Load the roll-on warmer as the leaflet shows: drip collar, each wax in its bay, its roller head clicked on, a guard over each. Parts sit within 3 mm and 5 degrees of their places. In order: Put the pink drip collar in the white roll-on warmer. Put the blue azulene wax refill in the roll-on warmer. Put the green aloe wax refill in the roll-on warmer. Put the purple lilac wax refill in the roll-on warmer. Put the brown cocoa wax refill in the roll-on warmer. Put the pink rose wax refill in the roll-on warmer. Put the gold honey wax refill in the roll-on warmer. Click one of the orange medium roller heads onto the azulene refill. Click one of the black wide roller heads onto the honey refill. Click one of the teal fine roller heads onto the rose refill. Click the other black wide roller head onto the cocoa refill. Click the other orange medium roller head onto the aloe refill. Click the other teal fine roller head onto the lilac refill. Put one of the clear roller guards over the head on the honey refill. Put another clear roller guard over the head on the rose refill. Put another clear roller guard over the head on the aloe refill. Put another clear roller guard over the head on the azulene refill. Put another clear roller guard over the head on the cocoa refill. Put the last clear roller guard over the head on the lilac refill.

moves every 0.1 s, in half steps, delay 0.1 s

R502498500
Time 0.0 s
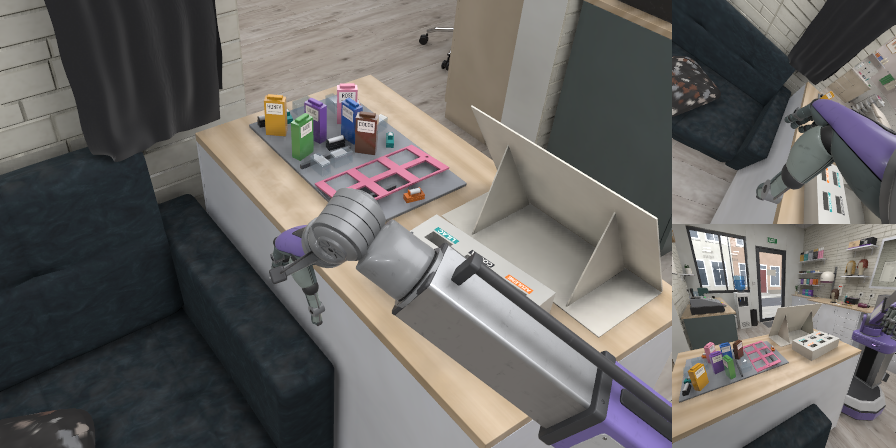C541 R490679428500600500450500587093t515490622i521603619m504605623r487605619l472601598e527641397

R502494500
R504486500e498490498
R504476500e500478500
R504464500e500466498
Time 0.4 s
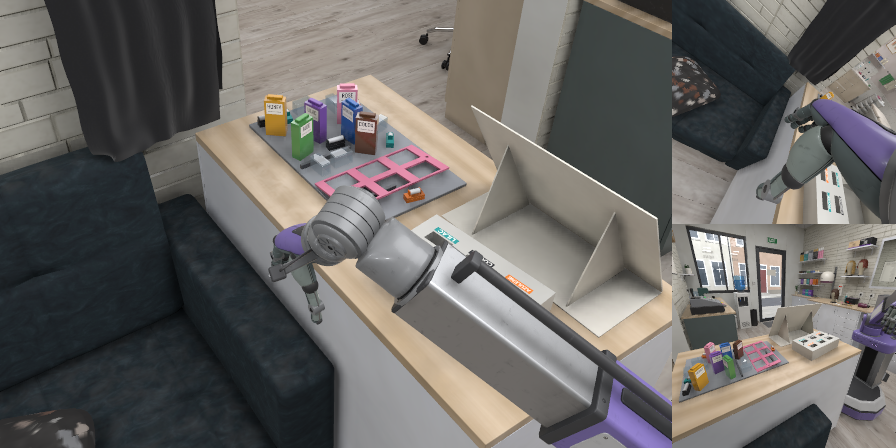C541 R490677428500600500450500587093t515490622i521603619m504605623r487605619l472601598e527639397

R502454500e498458500
R502446500e498450500
R502446500e498450500
R504456500e498458502
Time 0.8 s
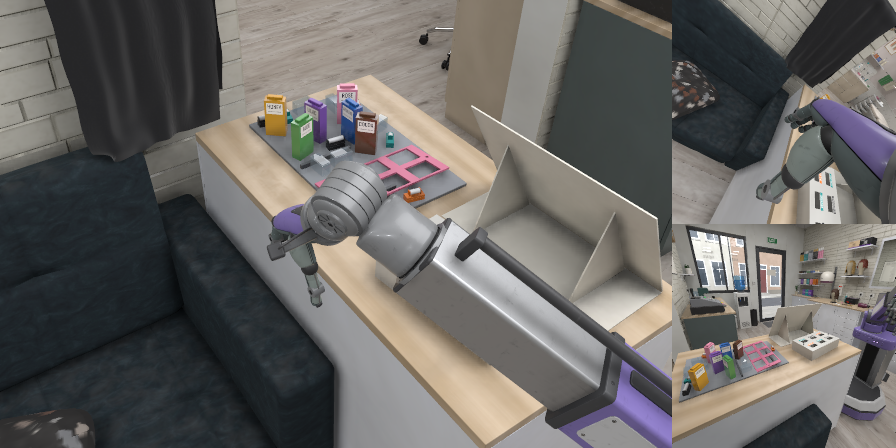C541 R490667428500600500450500587093t515490622i521603619m504605623r487605619l472601598e527629397

R504460500e500462500
R502452502e498454502
R502450502e498452500
R502452500e498454498
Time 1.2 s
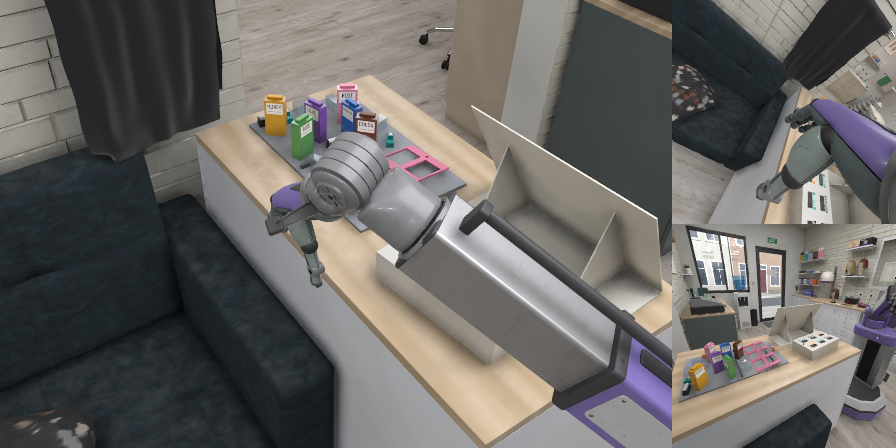C541 R490658428500600500450500587093t515490622i521603619m504605623r487605619l472601598e527620397

R504452500e500454498
R504452500e500454498
R504452500e500454500
R502450500e498452498
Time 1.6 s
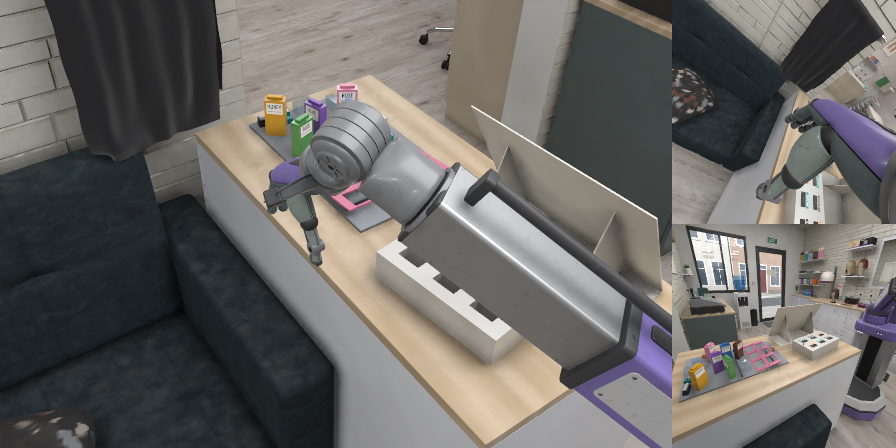C541 R490648428500600500450500587093t515490622i521603619m504605623r487605619l472601598e527610397

R502452500e498454500
R502452500e498454498
R504452500e500454500
R504450500e500452500
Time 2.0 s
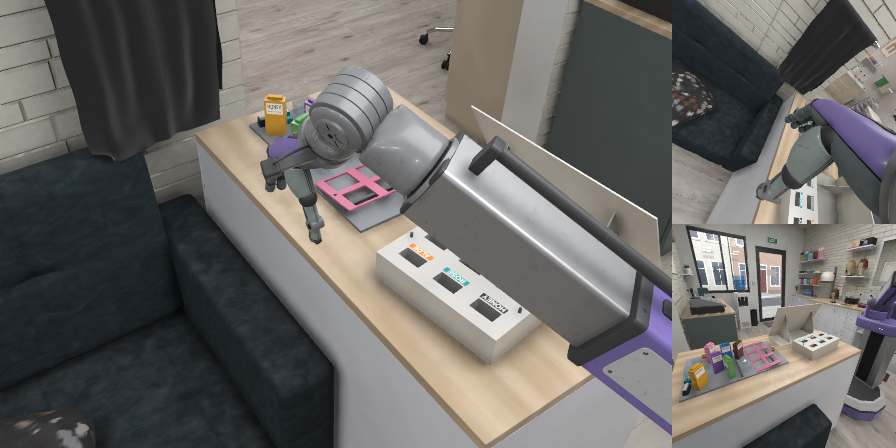C541 R490640428500600500450500587093t515490622i521603619m504605623r487605619l472601598e527603397

R504450500e500452498
R502454500e498456500
R502462500e498462500
R504474500e500476500
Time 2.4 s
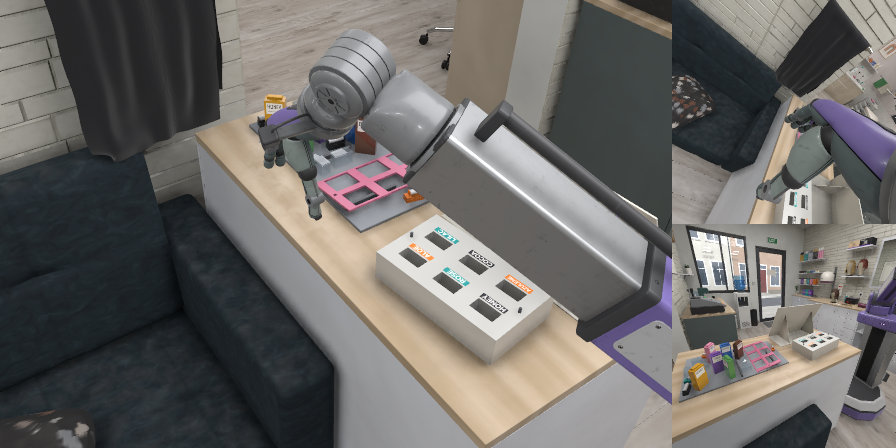C541 R490630428500600500450500587093t515490622i521603619m504605623r487605619l472601598e527592397

R504486500
hold
hold
hold
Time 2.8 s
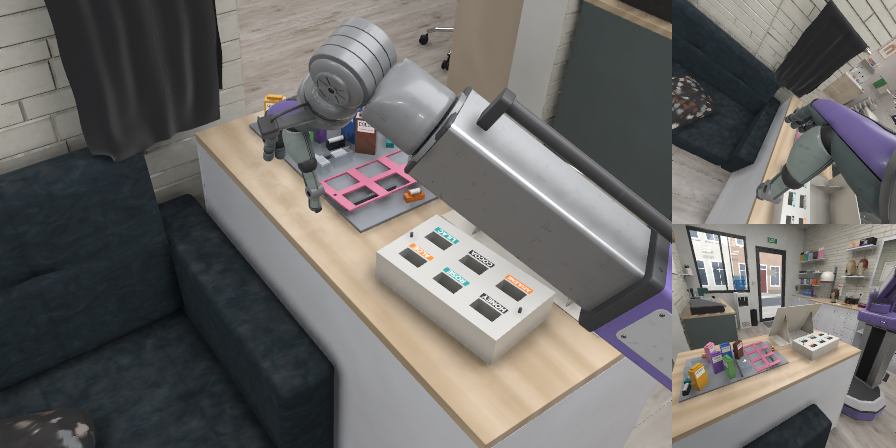C541 R490628428500600500450500587093t515490622i521603619m504605623r487605619l472601598e527590397

hold
B504497501
B514489505
B527480509
B538472512
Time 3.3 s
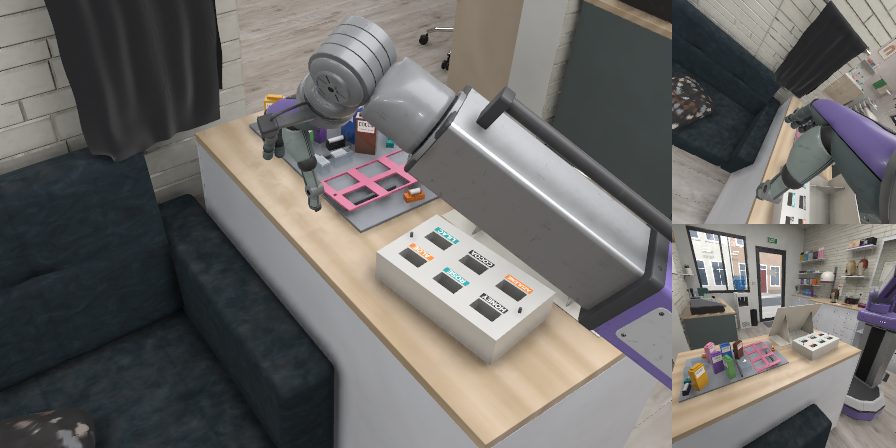C541 R490628429500600500450500586093t515490622i521603619m504605623r487605619l472601598e528590399

B545467513
B546465514
B543468513
B535474511
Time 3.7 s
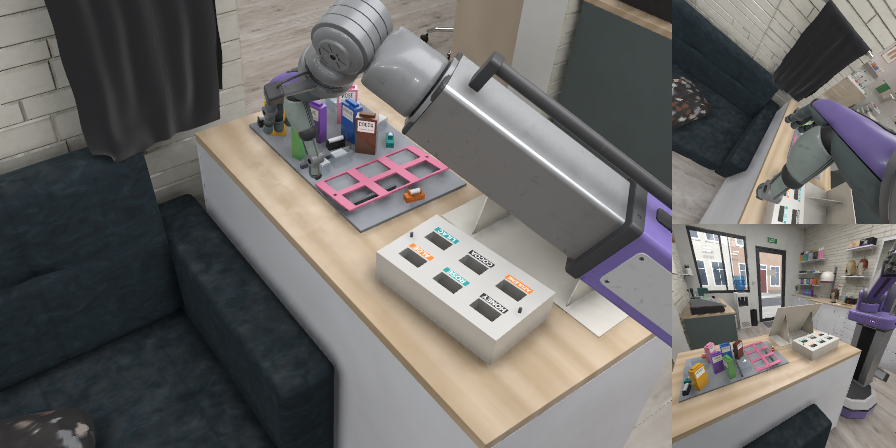C541 R489628448500600500446500584093t515490622i521603619m504605623r487605619l472601598e528590421

B524482508
B511492504
hold
hold
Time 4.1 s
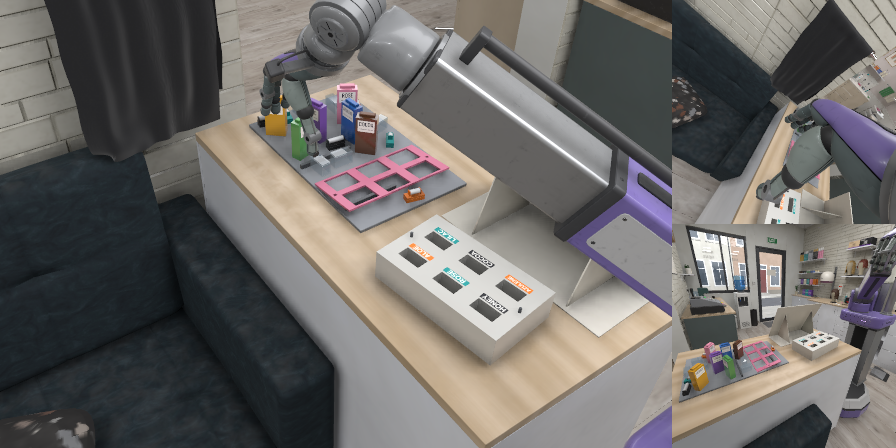C541 R488628456500600500444500583093t515490622i521603619m504605623r487605619l472601598e527590426

hold
hold
hold
hold
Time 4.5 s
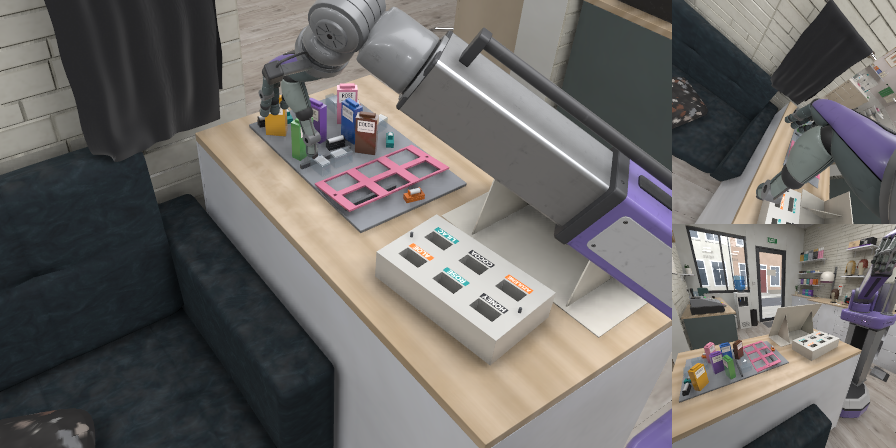C541 R488628455500600500445500583093t515490622i521603619m504605623r487605619l472601598e527590427

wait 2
Ri501500500r500495501l500499500
Rm501500500r500474502l501486506
Ri502500500m502500500r501442487l504458504
Rm502500500r503438465l508441486
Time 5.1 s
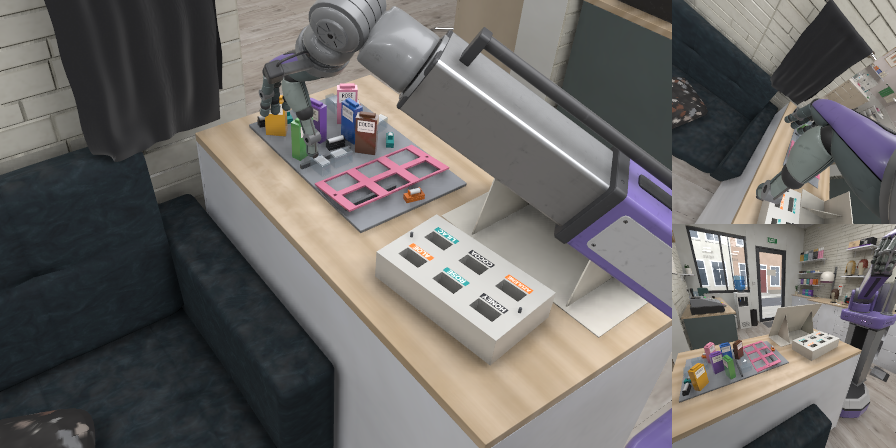C541 R488628455500600500445500583093t515490622i522603619m505605623r487587622l472592603e527590426

Rr504459462l509450468
Rr503484472l506474471
Rl502494485
Rr500499495l502499495
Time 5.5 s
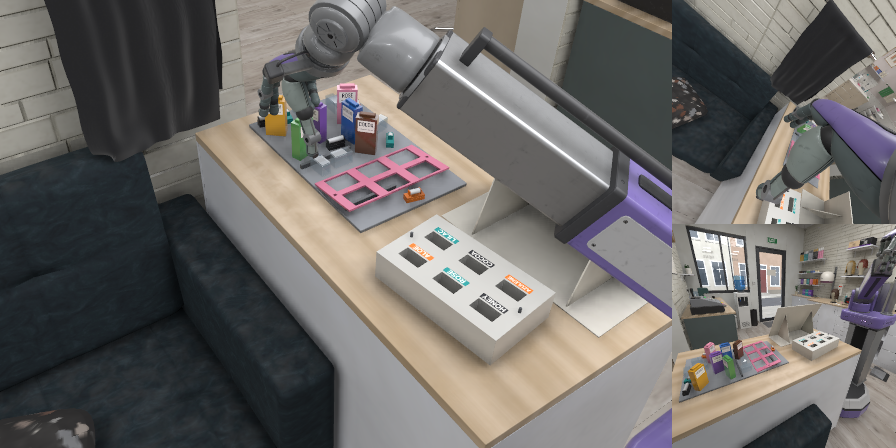C541 R488628455500600500445500583093t515490622i523603619m506605623r491532582l480533575e527590426

R504494504r500499498l501499497
R509484513r500499498l501499498
R514490531l501499498
R524522552498500500500r500500499l501500499
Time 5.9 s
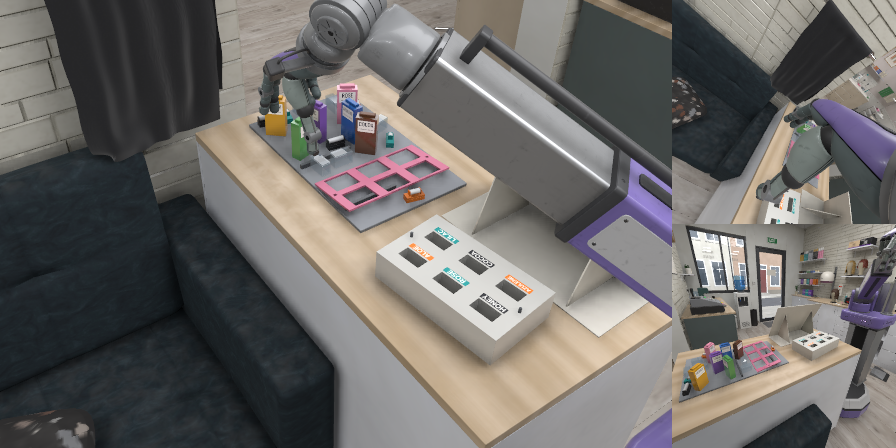C541 R488626457500600500444500583093t515490622i523603619m506605623r491531579l481532572e528589429

R531554570498500498500t500503500i500498501m500497500
R536570580498500498500t500506501r500500499
R534572584t500522502i500491502m500489501r500499497l501500497
R536572584498500500500t500501500i500499500m500498500r499500500l501500500
